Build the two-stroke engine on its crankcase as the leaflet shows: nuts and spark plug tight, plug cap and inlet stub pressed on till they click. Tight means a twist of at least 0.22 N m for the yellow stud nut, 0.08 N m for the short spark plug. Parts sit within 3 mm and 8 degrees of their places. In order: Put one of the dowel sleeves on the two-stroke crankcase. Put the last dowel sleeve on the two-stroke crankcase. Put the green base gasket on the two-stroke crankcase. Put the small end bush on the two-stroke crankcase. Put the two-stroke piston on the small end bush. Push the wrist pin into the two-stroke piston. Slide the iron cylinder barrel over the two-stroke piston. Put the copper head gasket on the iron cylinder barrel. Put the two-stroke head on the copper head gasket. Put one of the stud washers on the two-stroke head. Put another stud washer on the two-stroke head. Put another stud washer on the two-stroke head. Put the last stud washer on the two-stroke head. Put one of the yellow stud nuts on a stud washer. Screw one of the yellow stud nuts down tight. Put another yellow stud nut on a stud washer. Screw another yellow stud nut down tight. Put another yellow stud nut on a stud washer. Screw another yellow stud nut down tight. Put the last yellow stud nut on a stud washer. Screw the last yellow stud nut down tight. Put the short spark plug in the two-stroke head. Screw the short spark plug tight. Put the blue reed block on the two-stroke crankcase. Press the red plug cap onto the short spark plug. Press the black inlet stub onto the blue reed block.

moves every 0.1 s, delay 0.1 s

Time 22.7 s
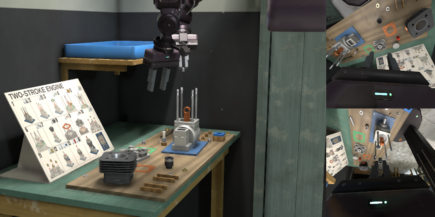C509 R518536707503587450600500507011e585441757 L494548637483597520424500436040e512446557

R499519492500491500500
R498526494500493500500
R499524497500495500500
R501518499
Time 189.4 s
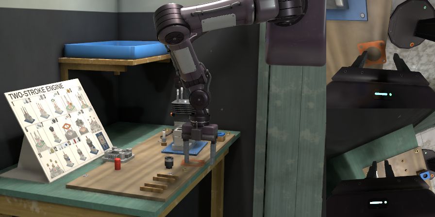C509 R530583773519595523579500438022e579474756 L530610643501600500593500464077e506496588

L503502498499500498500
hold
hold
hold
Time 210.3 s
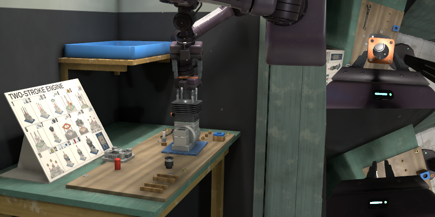C509 R530583773519595523579500438022e579474756 L522544690507594532598499480076e506469594

L498517507
L500514501500501501500
L501510498
L501506498501500500500
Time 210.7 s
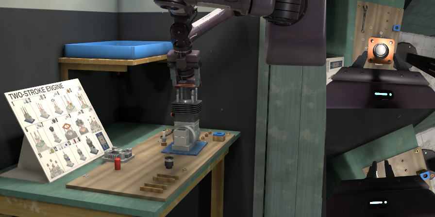C509 R530583773519595523579500438022e579474756 L520552695510594532595500470076e507473599

L501504498
L501503498
hold
hold
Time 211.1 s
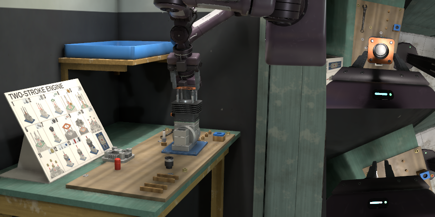C509 R530583773519595523579500438022e579474756 L520554694510594532595500470076e506474599

hold
hold
hold
L500499499
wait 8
L502500498501500500500
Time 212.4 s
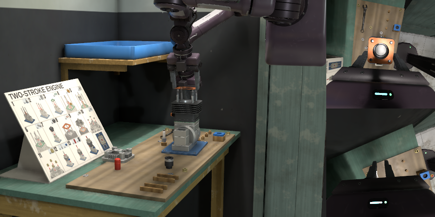C509 R530583773519595523579500438022e579474756 L520554695510594532595500470076e506474599

L502501498502499500500
L502502498
L501502498
L501502499
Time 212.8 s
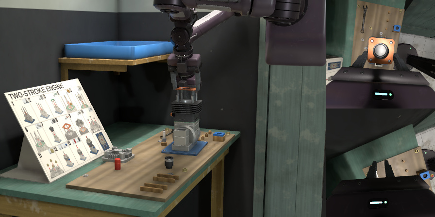C509 R530583773519595523579500438022e579474756 L521555694510593534596500471076e506475598

L501502499
hold
hold
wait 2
L500507499
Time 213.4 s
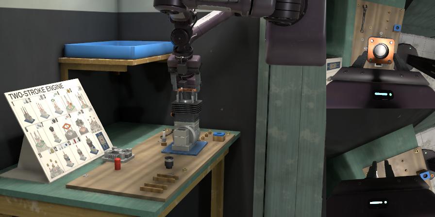C509 R530583773519595523579500438022e579474756 L521556694510593534596500471076e506476598

L500515499
L501517498
L501516498
L501512499
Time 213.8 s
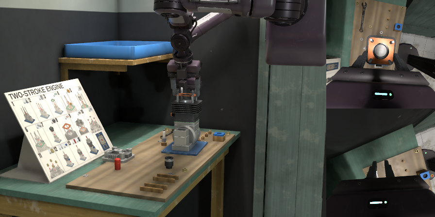C509 R530583773519595523579500438022e579474756 L521561695510594534596500471076e506479599

L501508499
hold
hold
hold
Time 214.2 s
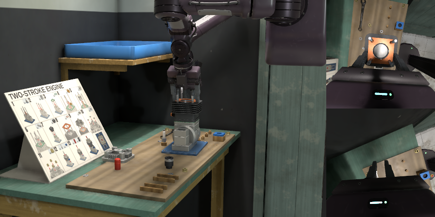C509 R530583773519595523579500438022e579474756 L521566695510593534596500471076e506481599

hold
L501500498500500500508
hold
hold
L501499499
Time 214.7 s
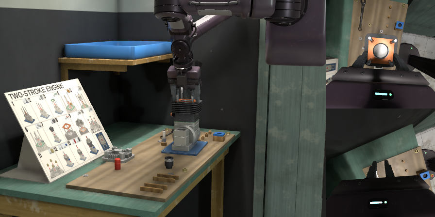C509 R530583773519595523579500438022e579474756 L521566694510594534596500471076e506481599

hold
hold
hold
hold
L500489495
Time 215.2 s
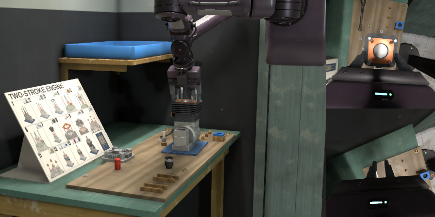C509 R530583773519595523579500438022e579474756 L521566695510594534596500471084e506481599

L498480491
L498482487
L499491482500501500504
L498503475499501500500
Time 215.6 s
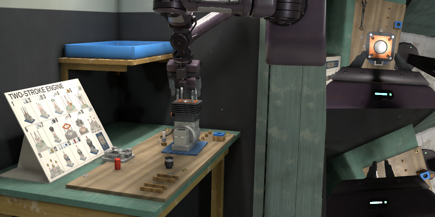C509 R530583773519595523579500438022e579474756 L520560690510593534596500471084e506478595

L498514467498501500507
L497520460498501501500
L495522458498501501505e501506470
L488524460497501501500e501504474
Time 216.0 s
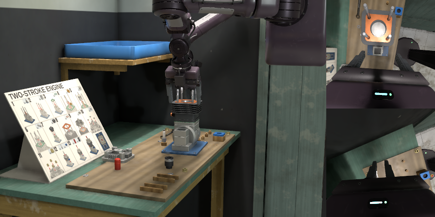C509 R530583773519595523579500438022e579474756 L518566675510594531595500469094e505479584

L479523465497501501503
L468523473497501500500
L458522481497502500500
L450520488497502501500
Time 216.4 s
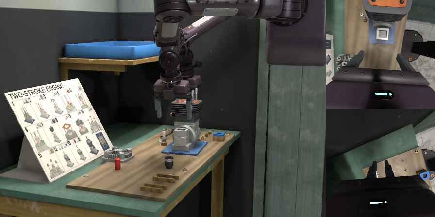C509 R530583773519595523579500438022e579474756 L507577662510596527595500468097e506482574

L448520491498501501505
L447520491498501501500
L447519491497501502500
L450517492497501502500
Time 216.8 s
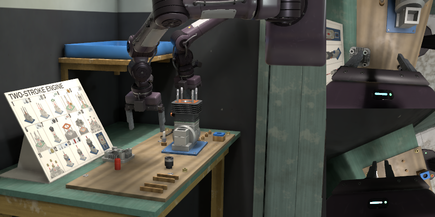C509 R530583773519595523579500438022e579474756 L483586658509597523594499465102e505484579

L456516493498501501504
L463513494499501502500
L472511496499501502500
L484513497
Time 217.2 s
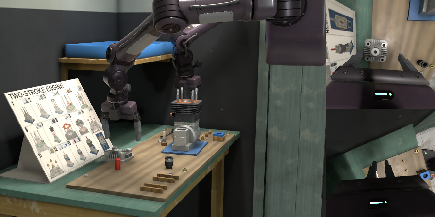C509 R530583773519595523579500438022e579474756 L465593656509598520593499464106e506489592

L494515499
L499513499
L501508499
L501505499
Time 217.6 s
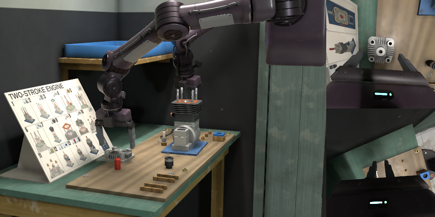C509 R530583773519595523579500438022e579474756 L460599655508598519593500463106e507493599

L501503499
hold
hold
hold
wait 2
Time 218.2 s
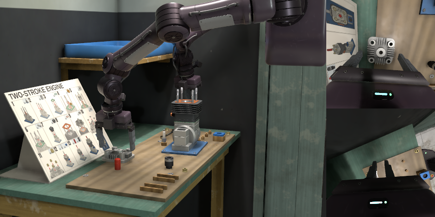C509 R530583773519595523579500438022e579474756 L460601656508598519593500463106e507495599

L502498498
hold
L502499498
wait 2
L502506499
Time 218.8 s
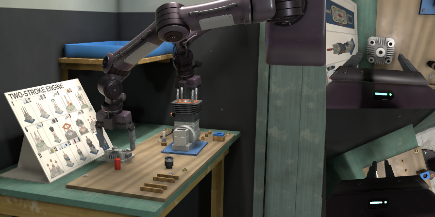C509 R530583773519595523579500438022e579474756 L461601655508598519593500463106e507494599

L502513500
L503516501
L503515502
L503511500
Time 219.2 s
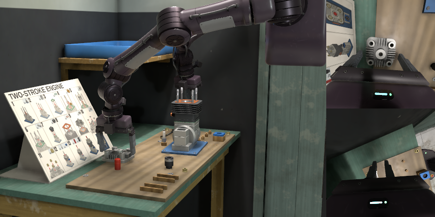C509 R530583773519595523579500438022e579474756 L461605656508598519593500463106e508498602

L502506500
hold
L502500499
L502499498500500500474
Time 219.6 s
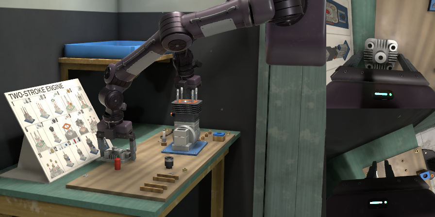C509 R530583773519595523579500438022e579474756 L461609657508598519593500463106e510501604

L502499498
hold
hold
hold
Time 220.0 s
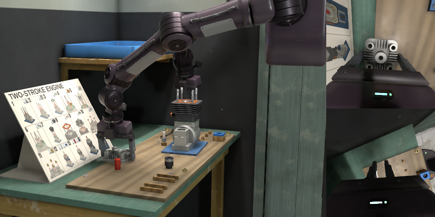C509 R530583773519595523579500438022e579474756 L461609657508598519593500463094e510501605

hold
hold
hold
hold
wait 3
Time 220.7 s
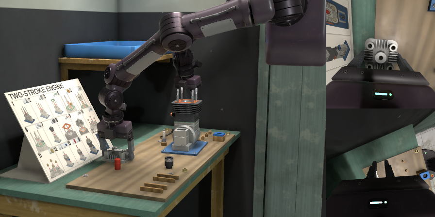C509 R530583773519595523579500438022e579474756 L461609657508598519593500463091e510501605

hold
hold
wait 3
L502497498
L502489498
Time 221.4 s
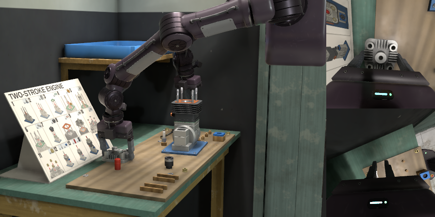C509 R530583773519595523579500438022e579474756 L461609657508598519593500463091e510501605

L503479499
L508472501500499500500
L516467503
L525461506
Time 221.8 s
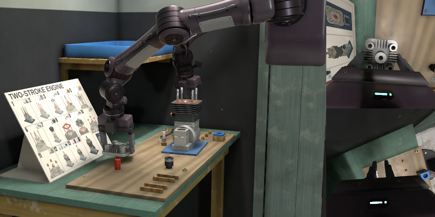C509 R530583773519595523579500438022e579474756 L462602657508598519593500464091e507495600

L533458509500499500500
L537456511
L537454511500499499500
L537454511
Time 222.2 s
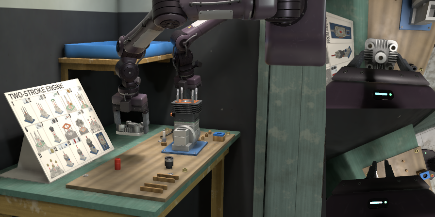C509 R530583773519595523579500438022e579474756 L475585661506598519594501465091e505484589

L538454511500499499500
L538454512
L538455513500499500500
L538459516500498500500
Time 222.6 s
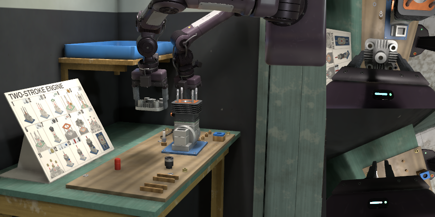C509 R530583773519595523579500438022e579474756 L492564667507598519594500467091e505474584

L537465521e502485517
L536474530500499499500e503487529
L534483536
L531491538501499500500
